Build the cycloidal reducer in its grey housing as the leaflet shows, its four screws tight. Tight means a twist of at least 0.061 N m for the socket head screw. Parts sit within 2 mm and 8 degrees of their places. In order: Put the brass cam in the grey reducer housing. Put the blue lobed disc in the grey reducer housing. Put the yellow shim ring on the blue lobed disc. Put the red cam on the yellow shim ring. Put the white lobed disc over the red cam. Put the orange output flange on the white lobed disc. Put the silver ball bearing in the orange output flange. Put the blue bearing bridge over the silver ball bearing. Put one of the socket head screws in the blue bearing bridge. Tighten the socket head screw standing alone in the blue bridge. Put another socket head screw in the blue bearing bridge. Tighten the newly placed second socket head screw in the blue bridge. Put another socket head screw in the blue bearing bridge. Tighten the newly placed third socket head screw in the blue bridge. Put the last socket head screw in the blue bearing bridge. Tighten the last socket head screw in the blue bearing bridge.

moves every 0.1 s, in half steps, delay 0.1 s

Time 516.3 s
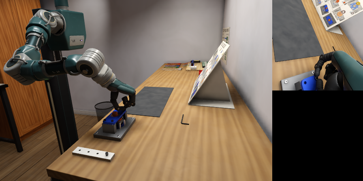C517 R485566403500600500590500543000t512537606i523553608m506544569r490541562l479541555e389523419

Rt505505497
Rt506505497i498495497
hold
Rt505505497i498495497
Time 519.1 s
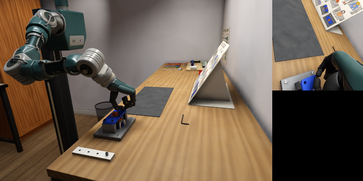C517 R485566403500600500590500543000t519536605i519555607m506544569r490541562l479541555e389523419

Rt499498500i501504500
Rt495499500i504501500
Rt492501500i507498500
Rt491501500i507497500
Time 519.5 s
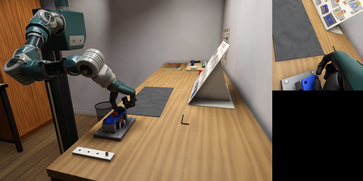C517 R485566403500600500590500543003t516534605i522559607m506544569r490541562l479541555e389523419

Rt495502500i503496499
Rt501504500i499494499
Rt504507499i496493498
Rt505507498i496493498
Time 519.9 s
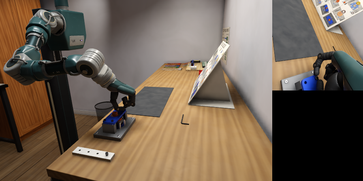C517 R485566403500600500590500543000t511537605i525553607m506544569r490541562l479541555e389523419

Rt505504499i497495498
Rt505504498
Ri497495497
Rt506505497
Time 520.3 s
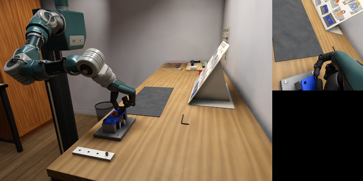C517 R485566403500600500590500543000t513537606i524553608m506544569r490541562l479541555e389523419

hold
Rt505505496i497495496
Rt505506496
hold
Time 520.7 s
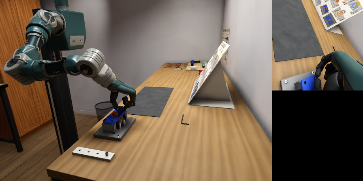C517 R485566403500600500590500543000t516536606i520554608m506544569r490541562l479541555e389523419

Ri501495497
Rt502499500i500502500
Rt501497500i499505500
Rt500497500i500505500
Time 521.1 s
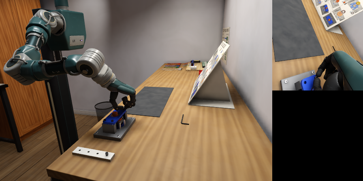C517 R485566403500600500590500543000t519536605i519555608m507544569r490541562l479541555e389523419

Rt496498500i503503500
Rt493500500i507499500
Rt492501500i508497500
Rt494502500i505496499
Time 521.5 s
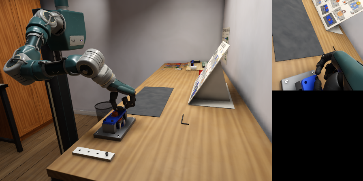C517 R485566403500600500590500543002t514534605i524558608m506544569r490541562l479541555e388523419

Rt498503500i500495499
Rt503506499i496493498
Rt505507498i495493498
Rt505505499
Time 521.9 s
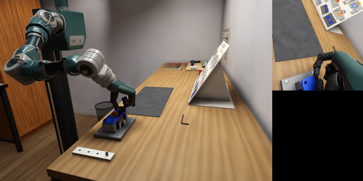C517 R485566403500600500590500543000t511538605i525552607m506544569r490541562l479541555e389523419

hold
hold
hold
hold
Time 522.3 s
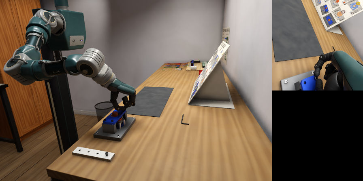C517 R485566403500600500590500543000t512537606i523553608m506544569r490541562l479541555e389523419

Ri498495497
Rt504505497
hold
hold
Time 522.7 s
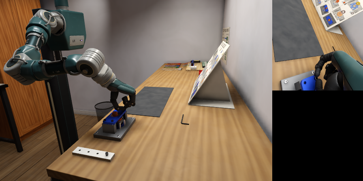C517 R485566403500600500590500543000t513537606i523553608m506544569r490541562l479541555e389523419

Rt502505497
Rt499501498i501499498
Rt497499499i503503499
Rt498498499
